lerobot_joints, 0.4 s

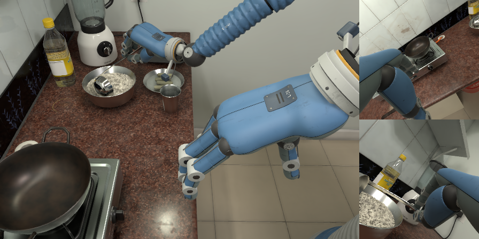R joints 92 19 17 47 -153 -46 141, 1037 -605 122, 55 -45 -70, 60 -37 71, 0, tips 26 60 197, 37 83 200, 7 84 199, -22 87 192. L joints 152 -12 11 106 -35 -9 50, 716 105 312, 0 0 -100, -100 0 0, 154, tips 27 17 196, 37 -167 198, 7 -168 200, -22 -169 194. Torso joints 326. Camera 829 437 749, 0 -73 -69, -100 -1 1
{"right_j1.pos": 91.8, "right_j2.pos": 18.7, "right_j3.pos": 17.1, "right_j4.pos": 46.6, "right_j5.pos": -152.9, "right_j6.pos": -46.5, "right_j7.pos": 140.8, "right_grip.pos": 0, "right_thumb_x.pos": 26.4, "right_thumb_y.pos": 60.1, "right_thumb_z.pos": 196.9, "right_index_x.pos": 37.0, "right_index_y.pos": 83.4, "right_index_z.pos": 199.9, "right_middle_x.pos": 6.8, "right_middle_y.pos": 84.0, "right_middle_z.pos": 198.5, "right_ring_x.pos": -21.9, "right_ring_y.pos": 86.6, "right_ring_z.pos": 192.4, "left_j1.pos": 151.9, "left_j2.pos": -11.5, "left_j3.pos": 11.0, "left_j4.pos": 106.4, "left_j5.pos": -35.0, "left_j6.pos": -9.3, "left_j7.pos": 49.7, "left_grip.pos": 100, "left_thumb_x.pos": 26.5, "left_thumb_y.pos": 17.3, "left_thumb_z.pos": 196.4, "left_index_x.pos": 37.1, "left_index_y.pos": -167.1, "left_index_z.pos": 198.5, "left_middle_x.pos": 7.1, "left_middle_y.pos": -167.7, "left_middle_z.pos": 199.6, "left_ring_x.pos": -22.0, "left_ring_y.pos": -168.6, "left_ring_z.pos": 193.7, "t1.pos": 326.2}

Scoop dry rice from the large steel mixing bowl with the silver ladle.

{"right_j1.pos": 94.5, "right_j2.pos": 18.0, "right_j3.pos": 10.1, "right_j4.pos": 50.5, "right_j5.pos": -151.1, "right_j6.pos": -47.0, "right_j7.pos": 138.5, "right_grip.pos": 0, "right_thumb_x.pos": 27.7, "right_thumb_y.pos": 82.2, "right_thumb_z.pos": 188.9, "right_index_x.pos": 36.1, "right_index_y.pos": 68.9, "right_index_z.pos": 193.5, "right_middle_x.pos": 7.5, "right_middle_y.pos": 76.7, "right_middle_z.pos": 194.8, "right_ring_x.pos": -21.9, "right_ring_y.pos": 87.0, "right_ring_z.pos": 192.1, "left_j1.pos": 151.9, "left_j2.pos": -11.4, "left_j3.pos": 11.0, "left_j4.pos": 106.4, "left_j5.pos": -35.0, "left_j6.pos": -9.4, "left_j7.pos": 49.7, "left_grip.pos": 100, "left_thumb_x.pos": 26.5, "left_thumb_y.pos": 17.3, "left_thumb_z.pos": 196.4, "left_index_x.pos": 37.1, "left_index_y.pos": -167.1, "left_index_z.pos": 198.5, "left_middle_x.pos": 7.1, "left_middle_y.pos": -167.7, "left_middle_z.pos": 199.6, "left_ring_x.pos": -22.0, "left_ring_y.pos": -168.6, "left_ring_z.pos": 193.7, "t1.pos": 326.1}
